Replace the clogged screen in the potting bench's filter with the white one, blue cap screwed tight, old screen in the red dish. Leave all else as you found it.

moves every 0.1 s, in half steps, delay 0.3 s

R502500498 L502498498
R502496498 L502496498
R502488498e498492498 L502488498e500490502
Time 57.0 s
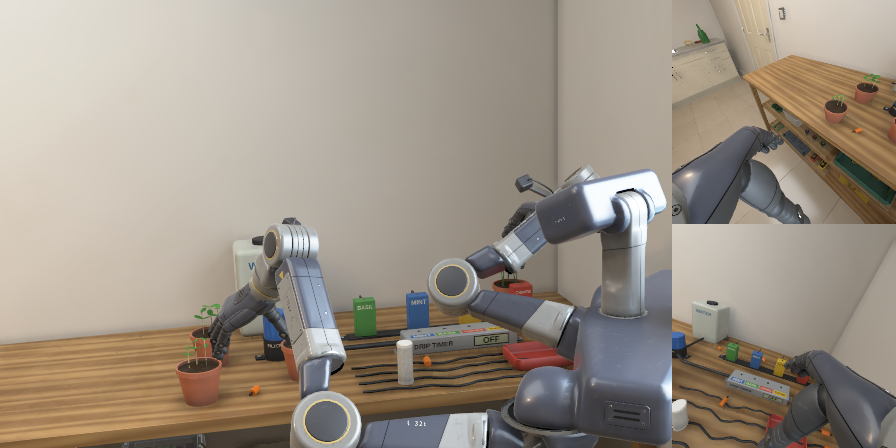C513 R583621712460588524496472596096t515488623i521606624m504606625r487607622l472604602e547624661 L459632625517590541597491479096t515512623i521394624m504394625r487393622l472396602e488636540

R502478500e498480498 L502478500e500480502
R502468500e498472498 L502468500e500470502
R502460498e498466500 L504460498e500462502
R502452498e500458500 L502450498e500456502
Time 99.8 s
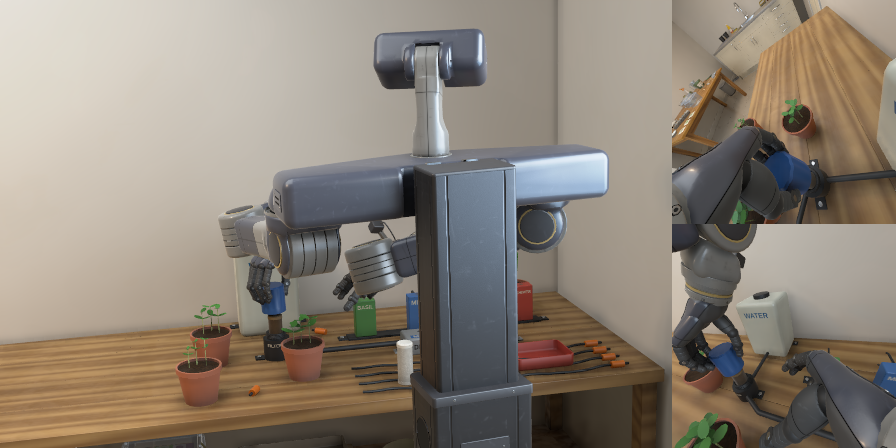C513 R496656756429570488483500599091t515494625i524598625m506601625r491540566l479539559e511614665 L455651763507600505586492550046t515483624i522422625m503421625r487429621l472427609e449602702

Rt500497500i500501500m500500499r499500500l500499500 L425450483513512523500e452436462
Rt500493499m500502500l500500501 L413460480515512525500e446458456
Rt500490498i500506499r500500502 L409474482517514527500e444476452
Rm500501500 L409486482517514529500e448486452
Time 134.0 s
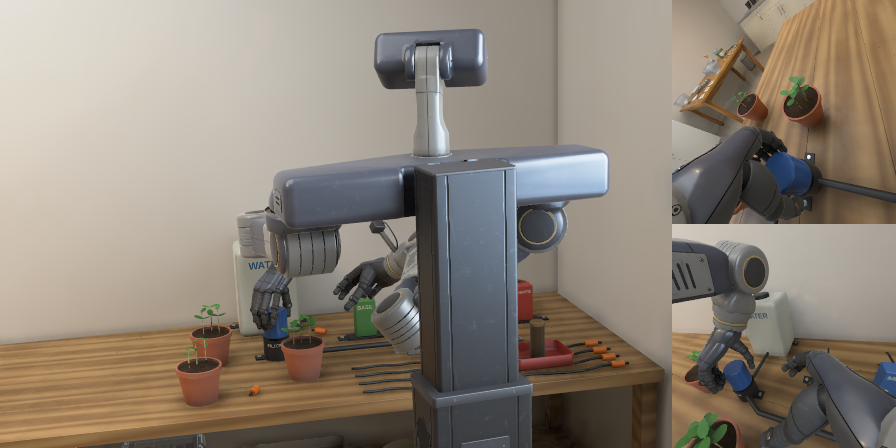C513 R496656756429569488483500599087t515496624i524598625m506597625r490540566l479539560e523639663 L455667763506600506566491575063t515493624i521414626m504414625r487414621l472412610e457605704

hold
hold
L500498496500504500500t500497500i500501500m500503500r500503500l500501500
L500498496500510500500t500489500i500510500m500511500r500511500l500509500
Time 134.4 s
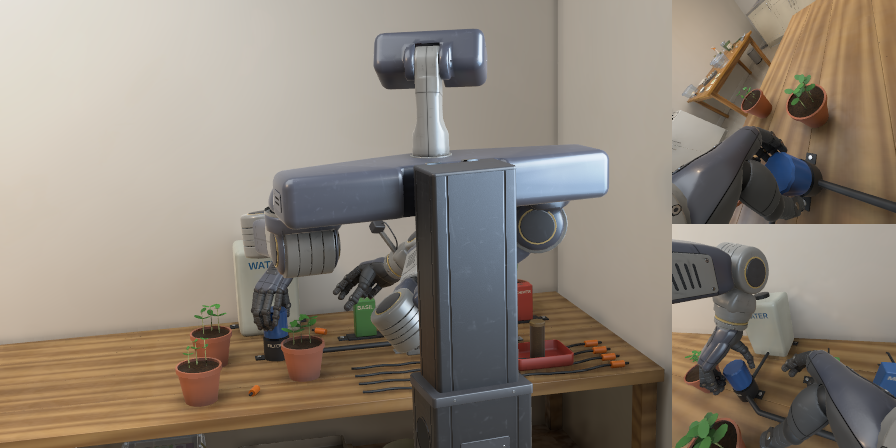C513 R496656756429569488483500599087t515496624i524598625m506597625r490540566l479539560e523639663 L455667763506600507563491577063t515493624i521414626m504414625r487414621l472412610e459605705

L500498498500512500500i500511500l500510500
L502498498500514500500t500495500i500502500m500501500r500504500l500505499
L502498498502520500500t501481497i500505499m500503499
L502498498502530500500t502464490i500515497m501508497r500499500e474490491
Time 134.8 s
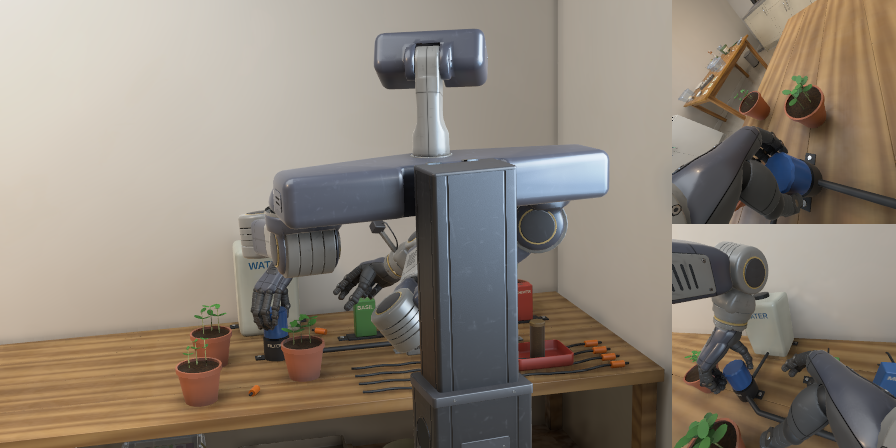C513 R496656756429569488483500599087t515496624i524598625m506597625r490540566l479539560e523639663 L455667763506600506567491574052t515487625i521420626m504421626r487421621l472418610e458605705

L500498498500550500500t503456484i499521495m501512496
L500498498500572500500t502460486
L498498498500592500500t502460486i499524495m501517496r500505500l500505500
L498498498500606500500t501465489i500523496m501516497e428482459
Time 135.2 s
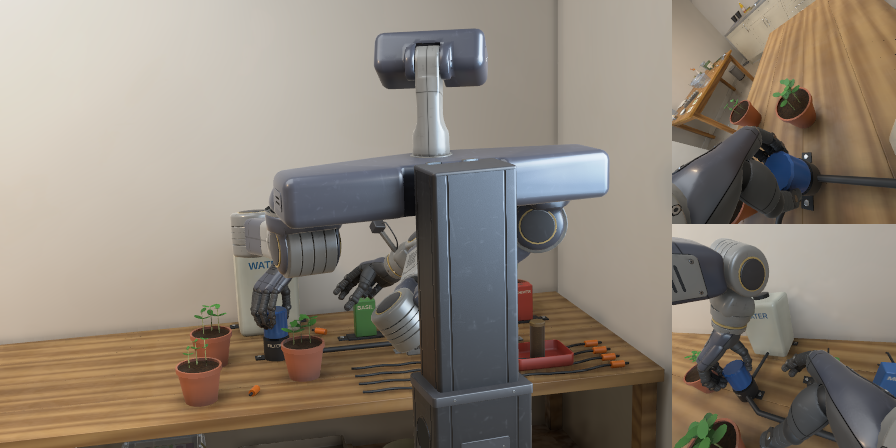C513 R496656756429569488483500599087t515496624i524598625m506597625r490540566l479539560e523639663 L456667764507600505580491559047t517483624i521421625m504420625r487422621l472420609e454604703

L498498498500610500500t500470491i500518497m501514497
L500498498500612500500t499475494i500514498m501510498e430480449
L500498498502614500500t498481496i499510499m500508499
L500498498502614500500t498485497i499508499m500507499e437488437
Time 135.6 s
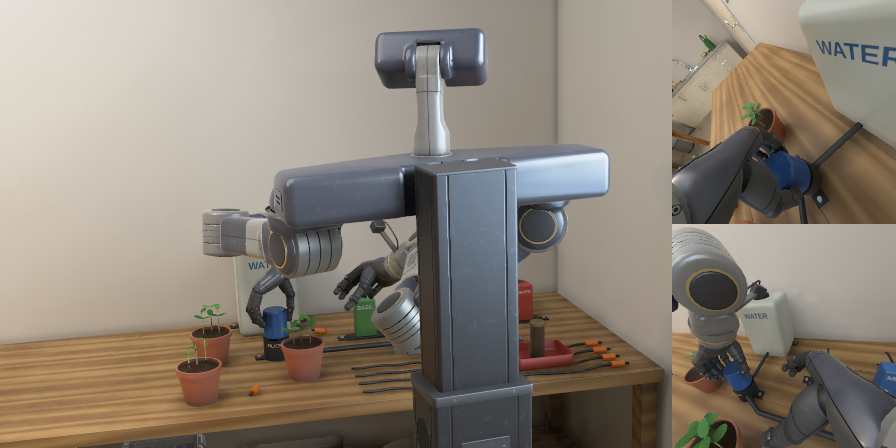C513 R496656756429569488483500599087t515496624i524598625m506597625r490540566l479539560e523639663 L456668764509600499599491490046t517482624i521421625m504420625r487427621l472425609e440601697

L500498498500610500500t497487498i500507499m500506499
L500498496500606500500t497485498i500508499m501508499e456494444
L500498496502596500500t498479496i500511498m501509498e470494459
L500498498502582500500t499473494i499514498m501511498
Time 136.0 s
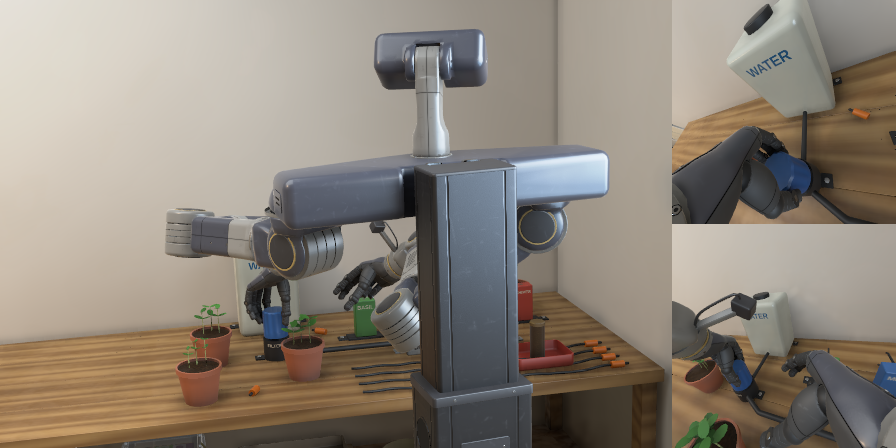C513 R496656756429569488483500599087t515496624i524598625m506597625r490540566l479539560e523639663 L456668763505600492557491419048t517484624i521421625m504421626r487427621l472425609e425598684

L500498498500576500500
L498498498500576500500
L498498498502576500500t499475494e502536498
L498498498502576500500
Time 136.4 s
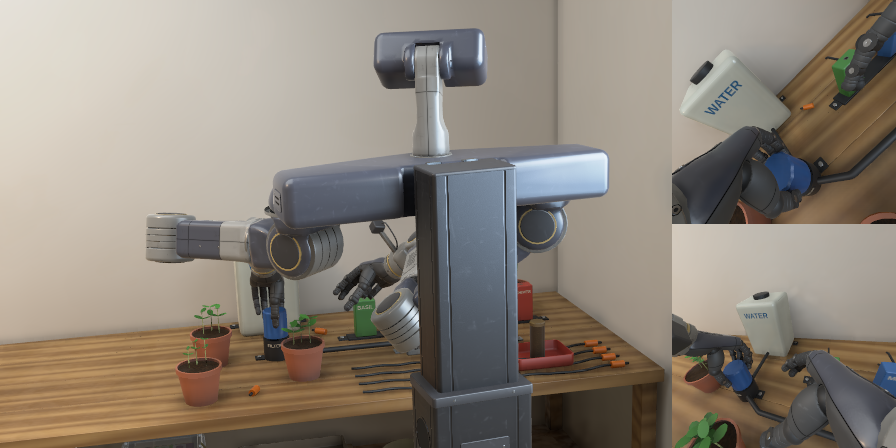C513 R496656756429569488483500599087t515496624i524598625m506597625r490540566l479539560e523639663 L457668763499600491492491401047t516484624i521422625m504421626r487427621l472425609e418598674

L500498498500580500500
L500498498500586500500
L498498498500594500500t499477495i499513498
L498498498498604500500
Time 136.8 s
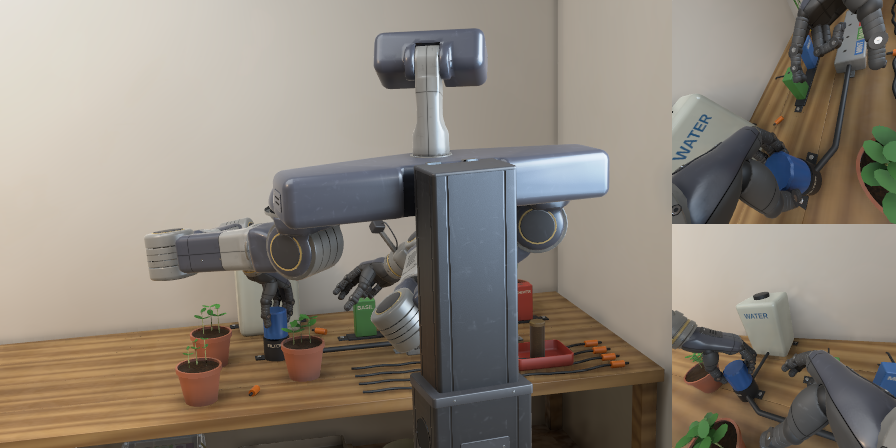C513 R496656756429569488483500599087t515496624i524598625m506597625r490540566l479539560e523639663 L456668762494600493439491422047t516483624i521421625m504420626r487427621l472425609e418605673

L500498498498604500500
L500498498500590500500
L502498498500564500500
L502498498500530500500
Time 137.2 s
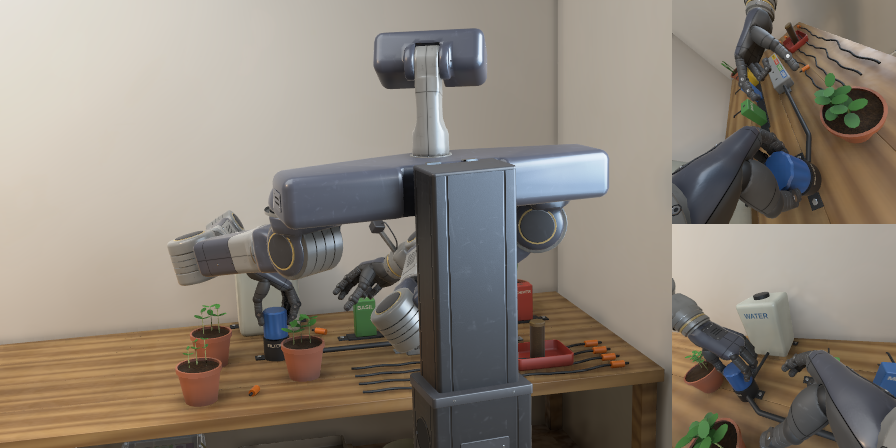C513 R496656756429569488483500599087t515496624i524598625m506597625r490540566l479539560e523639663 L456668762491600499402491484047t516483624i521421625m504420626r487427621l472425609e427610684

hold
hold
hold
L504498498500496502500t499487498i500507499m500506499
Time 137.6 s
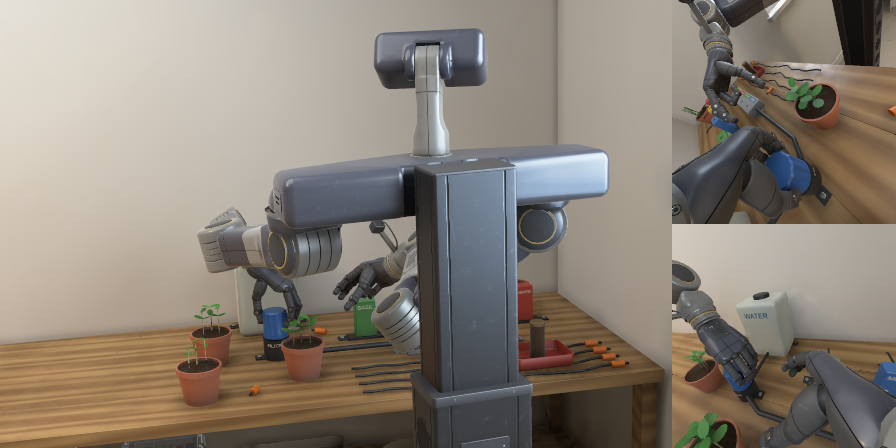C513 R496656756429569488483500599087t515496624i524598625m506597625r490540566l479539560e523639663 L455668762492600502403492522047t516483624i521421625m504420626r487427621l472425609e440608695

L504498498500490502500t500499500i500501500m500501500
L504498498500482500500t500501500i500499500m500499500r500498500l500498500e484498491
L504498500500472500500t500502500i500497500m500497500r500497500l500497500
L502498500500452502500t500502500i500496500m500496500r500495500l500495500
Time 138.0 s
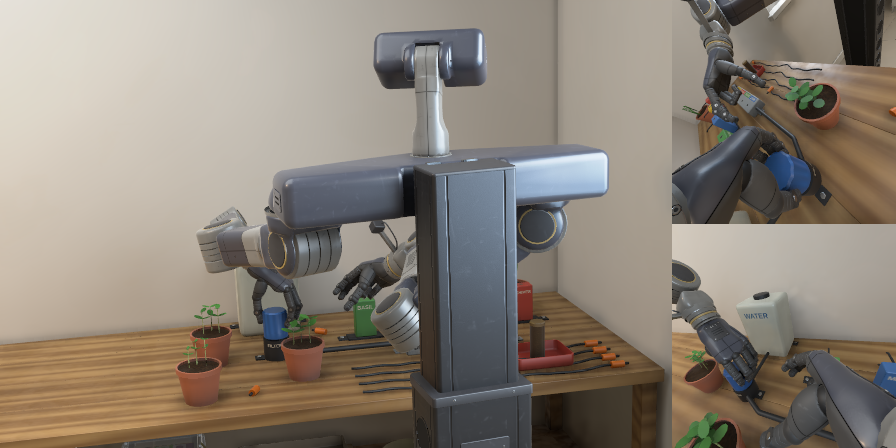C513 R496656756429569488483500599087t515496624i524598625m506597625r490540566l479539560e523639663 L456668762491600502402491519048t516484624i522421625m504420626r487427621l472425609e439608695

L502498498500430500500t500508500i499493500m500493500r500490500l500490500
L504498498502412500500t500507500m500497500r500490500l501490500e437510431
L504498498500402500500t500504500i500498500l501494500
L504496500500404498500i500501500
